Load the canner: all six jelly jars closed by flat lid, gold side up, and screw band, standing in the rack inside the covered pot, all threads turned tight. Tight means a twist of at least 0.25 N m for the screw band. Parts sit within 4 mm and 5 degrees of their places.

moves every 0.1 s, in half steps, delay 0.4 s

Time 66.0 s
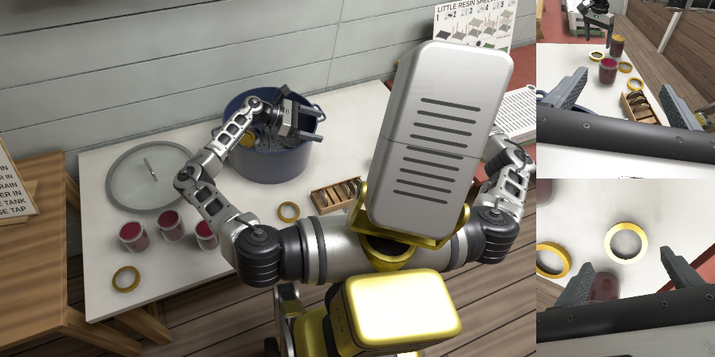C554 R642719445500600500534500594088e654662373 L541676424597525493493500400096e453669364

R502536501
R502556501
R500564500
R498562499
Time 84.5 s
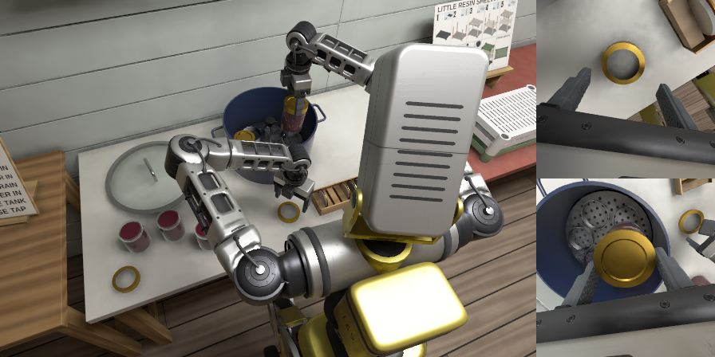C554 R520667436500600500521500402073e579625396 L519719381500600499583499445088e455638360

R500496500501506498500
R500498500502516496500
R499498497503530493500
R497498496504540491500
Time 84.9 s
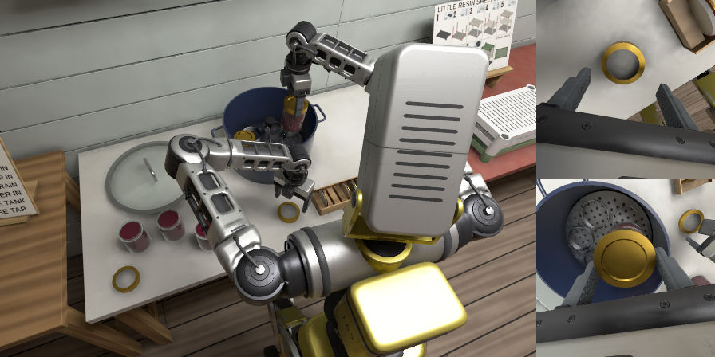C554 R520667436500600500521500402073e578625396 L519719381500600499584499445088e455638360

R496498498503532493500
R500498500503520495500
R503496499502510496500
R501496498
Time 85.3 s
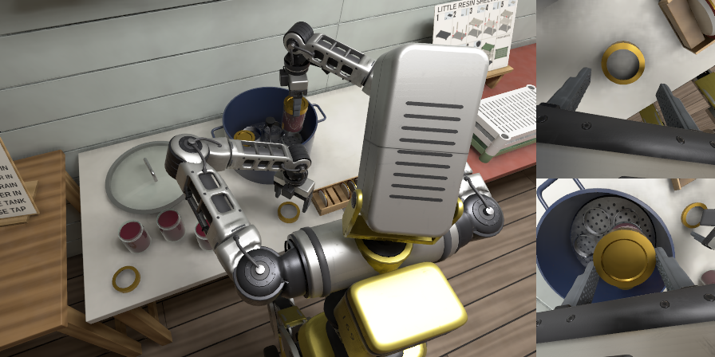C554 R520667435504600501505501400073e577625395 L519719381500600499584499445088e455638360

hold
hold
hold
R500506500
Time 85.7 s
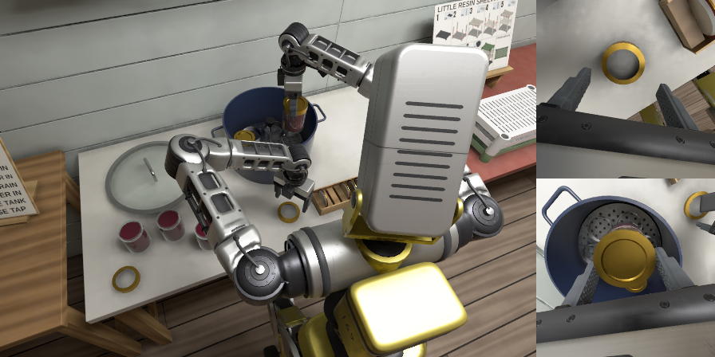C554 R519667435508600502491503400073e574625394 L519719381500600499584499445088e455638360

R500520500499500502500
R500550500
R502580501
R500602500
R500610500
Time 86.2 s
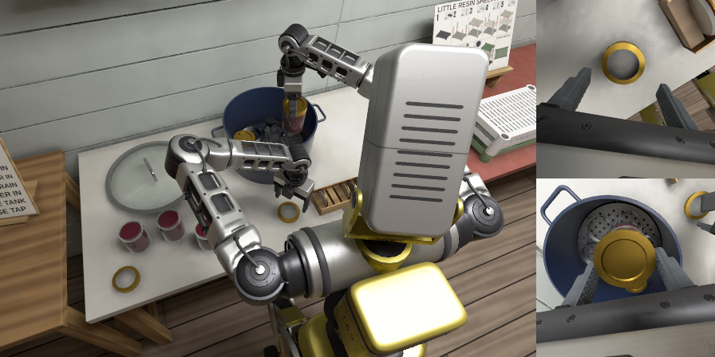C554 R519669435508600502492503400073e574626395 L519719381500600499584499445088e455638360

R498608499
R500596500
R501570498
R501546498
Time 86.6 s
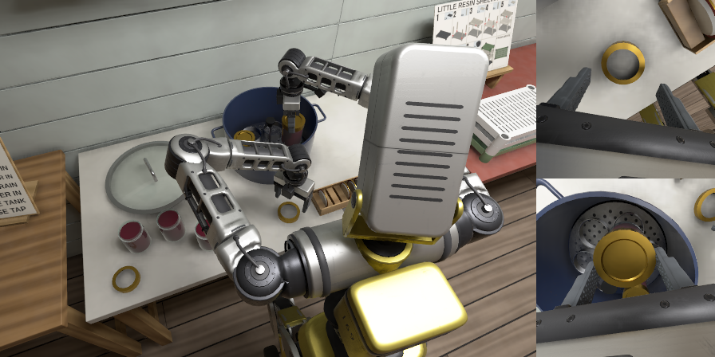C554 R519691435507600502491502400073e577636398 L519719381500600499584499445088e455638360

R500532500
R500526500
R500518500
R498508499
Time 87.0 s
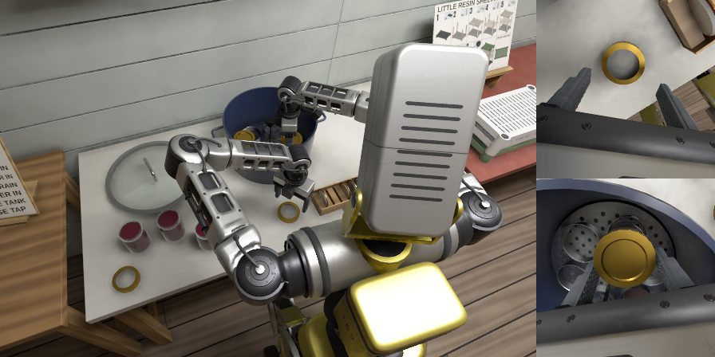C554 R519707435507600502492502400073e577644399 L519719381500600499584499445088e455638360

hold
hold
R500502500
hold
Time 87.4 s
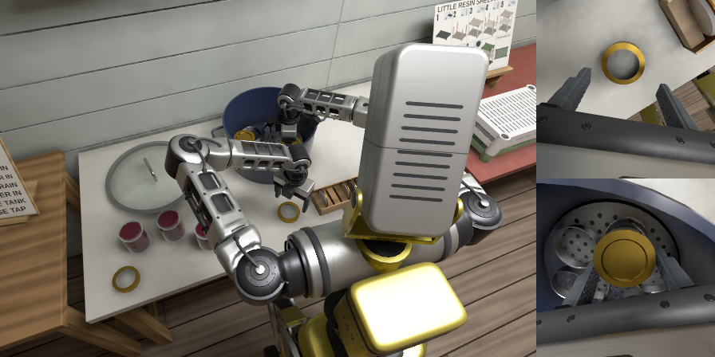C554 R519712435507600502491502400073e577647398 L519719381500600499584500445088e455638360

R500504500501500503511
hold
R500502500
hold
R500494500
R502480501
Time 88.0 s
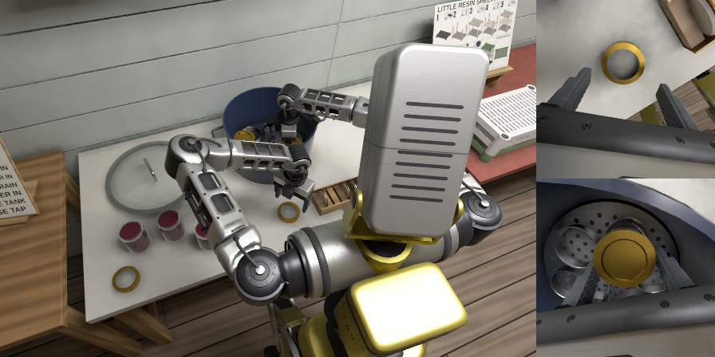C554 R519712435507600502491502400078e577647398 L519719381500600499584499445088e455638360

R502460501
R502428501500498500500
R504402497499492502500
R514408489496472505500
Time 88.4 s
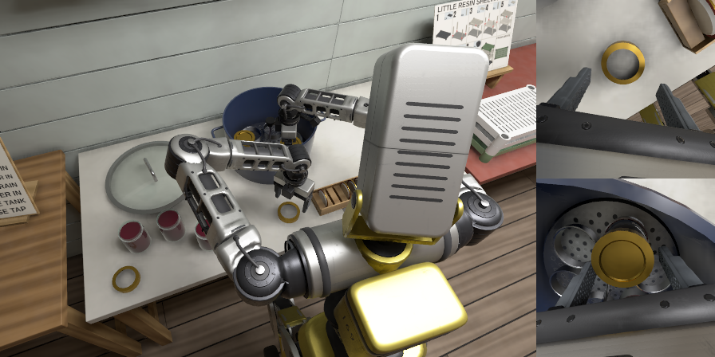C554 R519712435507600502492503400084e578646399 L519719381500600499584499445088e455638360

R526430481493448510500
R541462473494422517500
R551486466495402524500
R554498464499392526500
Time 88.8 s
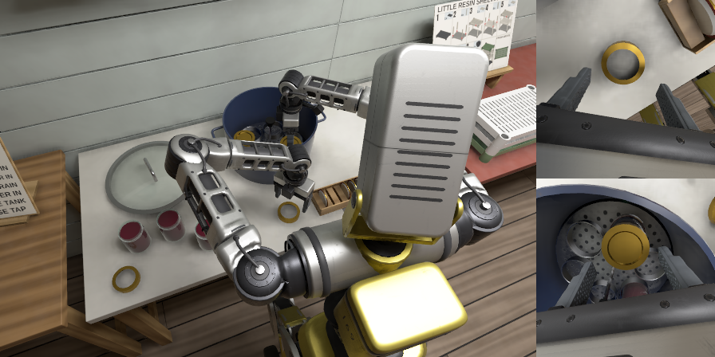C554 R520695435505600502497502400084e582637399 L519719381500600499584499445088e455638360

R555502462503390528492
R555502462508390530500
R554500464513392533500
R554498464519394535500
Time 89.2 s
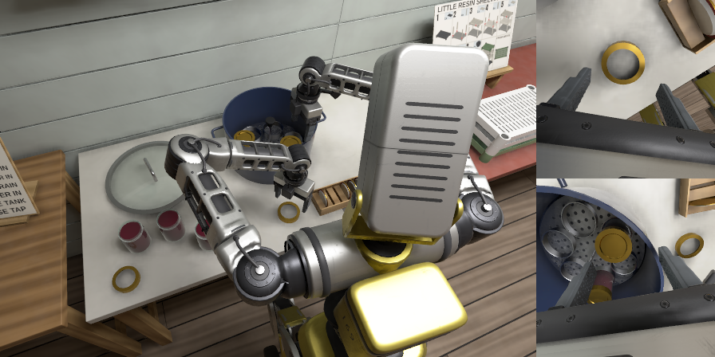C554 R529688429491600497556503417084e604637402 L519719381500600499584499445088e455638360

R555498462523396535500
R555500462529396538500
R554500464534398540500
R554506464539404540500
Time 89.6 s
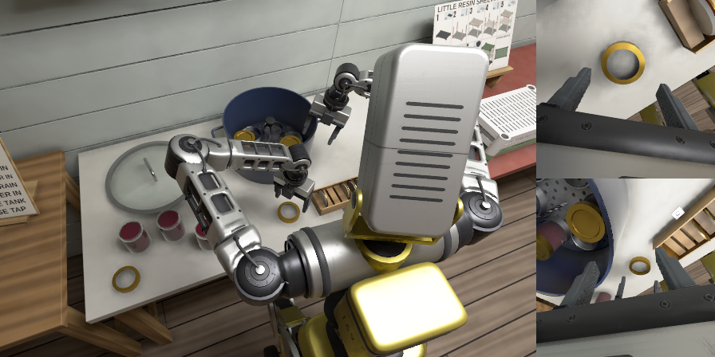C554 R540688421475596491594522475076e621642400 L519719381500600499584499445088e455638360

R554516465540408541500
R548542467541416539500e570524440
R545568470542424537500
R544582472542430537500
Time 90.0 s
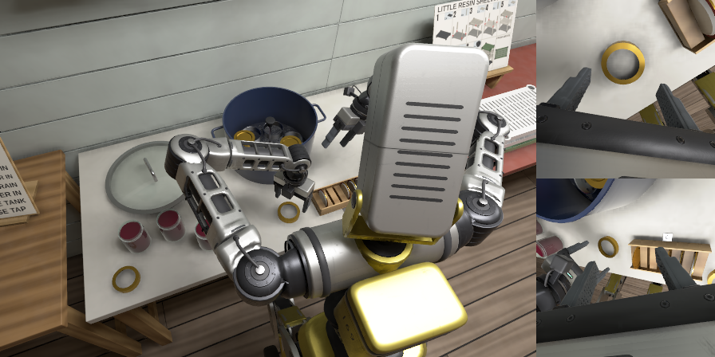C554 R554688412455588484566545561076e645651389 L519719381500600499584499445088e455638360

R543586474542436537500
R538582476541444535500
R525560483531462523500
R515534492518478513500
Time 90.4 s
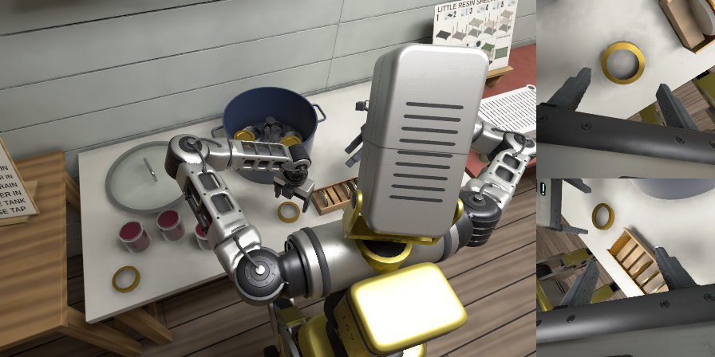C554 R563696406443580479512533594076e655656379 L519719381500600499584499445088e455638360

hold
hold
R500500500
R498502499 L497506501500502500500
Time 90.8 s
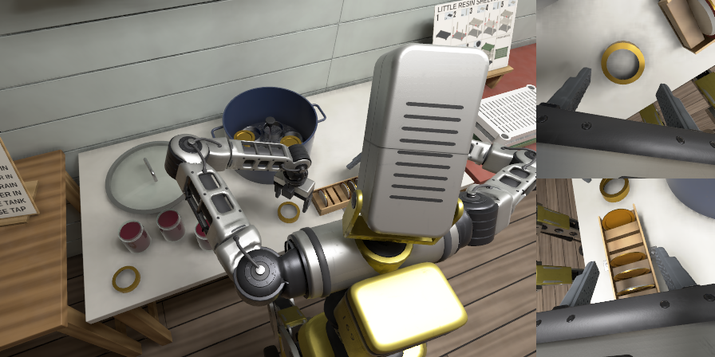C554 R571713400433571476467501594076e662660369 L519719381500600499584499445088e455638360

R493508497499500497500 L496516503
R484520492 L496538503500504500500
R476532489 L497556501502504501500
R475540488 L497564501
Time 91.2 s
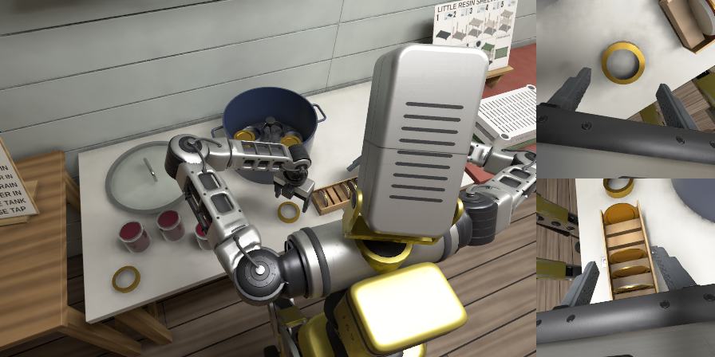C554 R571714400433570475465499594076e662660369 L519719381500600499583500445088e455638360

R476540491 L497562501
R483530494 L500544500
R490516498500498500500 L500522500
L500508500
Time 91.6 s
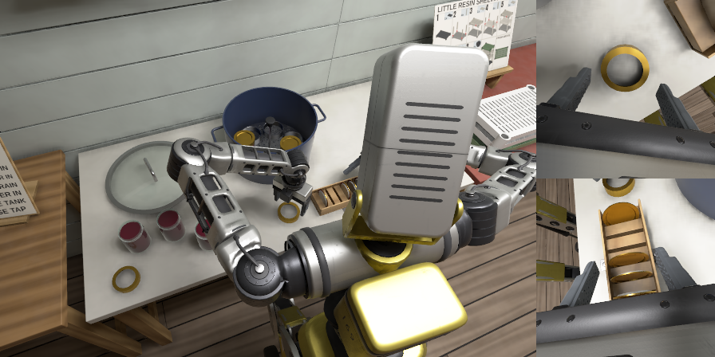C554 R568718399434571475465500594076e661662370 L518727382500600500582500443088e455642361

R498504499
hold
R498504499501500498486 L500500500500500500480
hold
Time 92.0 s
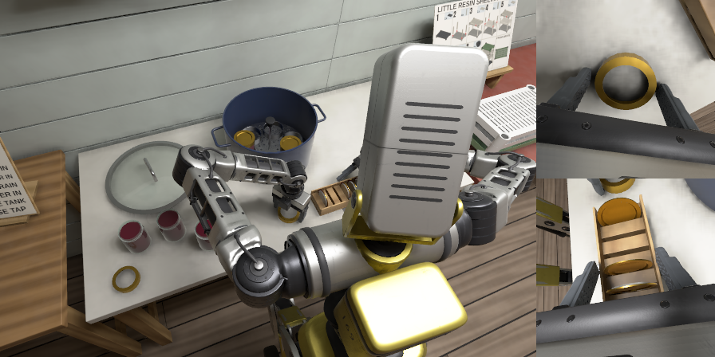C554 R564725397434571474464500593076e658666373 L518736382500600500582500443088e457649362

hold
R498504499502502501496
hold
L500500500500500500492
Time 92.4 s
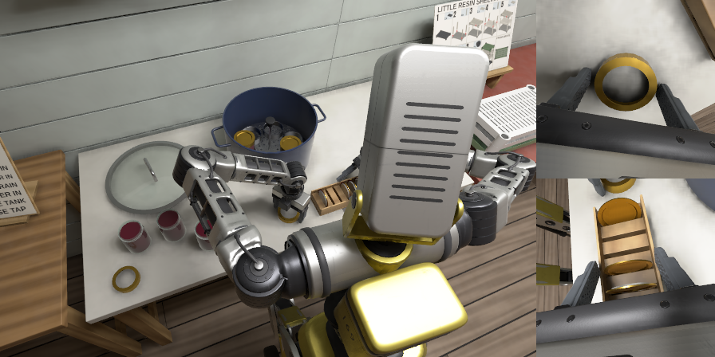C554 R564725397435571474464501593064e658666373 L518737382500600500582500443074e457649362

hold
hold
R500494500 L500492500
R500478500 L500480500
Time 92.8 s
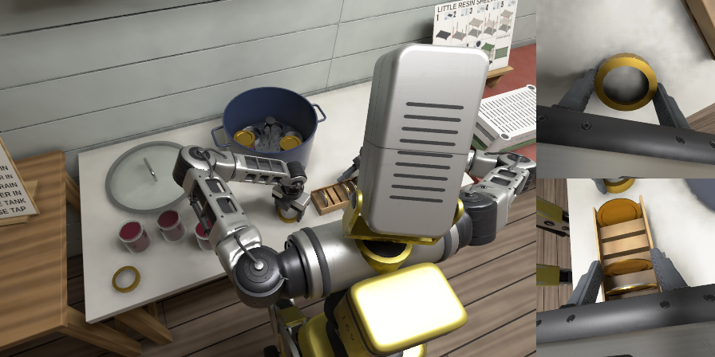C554 R564725397434571475464500593064e658666373 L518737382500600500582500443073e457649362

R498444499 L497454501500498500500
R496420498502496501500 L487430499498490499500e480452486
R482416492509488504500 L463410494498470499500
R459428483521478507500 L439402489500448500500
R429456471540460514500 L414412486500426500500
R403480461555446519500e448520551 L398428483497414501500
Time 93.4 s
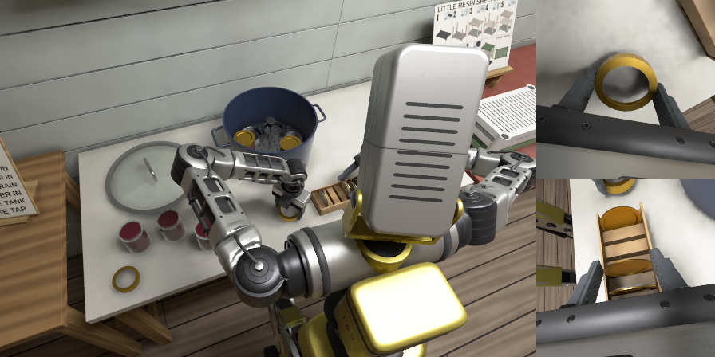C554 R564719397434571475465500594064e659664372 L518732382500600500582500443073e456646361

R388494457561438520500e429524562 L392454481497408501500
R384498455565436522500 L390480480499406502500
R384500455565434522500 L390494480499406502500e447502409
R384500455566434520500 L391500482500408500500e456504409
